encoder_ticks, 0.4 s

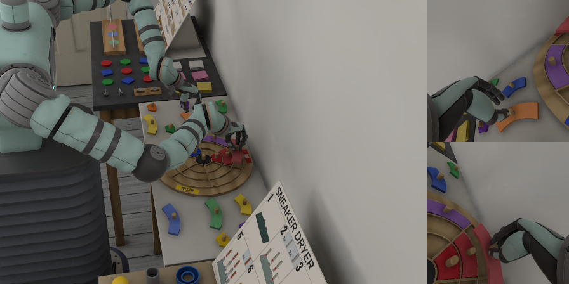R joints 57 24 -59 75 42 -58 54, 593 -18 65, 16 -1 -99, 87 47 14, 5, tips 12 31 104, 20 48 105, 5 49 105. L joints 85 54 -112 109 54 -73 142, 490 216 61, 1 0 -100, -94 -34 -1, 17, tips 12 -24 104, 20 -54 105, 5 -54 105. Torso joints 283. Base. Camera 244 -1246 1051, 17 78 -61, 98 -20 3
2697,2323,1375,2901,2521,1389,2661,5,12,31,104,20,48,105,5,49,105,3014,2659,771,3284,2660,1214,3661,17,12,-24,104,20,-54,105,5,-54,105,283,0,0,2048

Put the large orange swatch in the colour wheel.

2700,2279,1368,2829,2478,1441,2651,0,13,36,103,19,45,104,5,47,104,2992,2667,767,3277,2632,1228,3659,17,13,-25,104,20,-54,105,5,-55,105,283,0,0,2048
